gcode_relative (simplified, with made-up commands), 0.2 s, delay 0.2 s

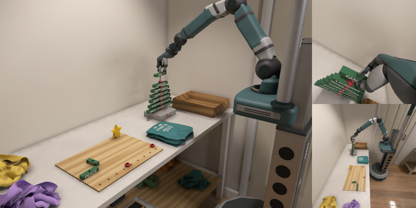R 673 19 1032, 2 13 -99, 98 -17 0, 8, tips 15 30 124, 16 61 125, 7 45 62. Base. Camera -277 1249 1371, 59 -73 -33, -78 -63 0

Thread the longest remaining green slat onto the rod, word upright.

G91 G1 X-0.6 Y-0.5 Z-8.1 A0.0 B0.0 C0.0 S0.0
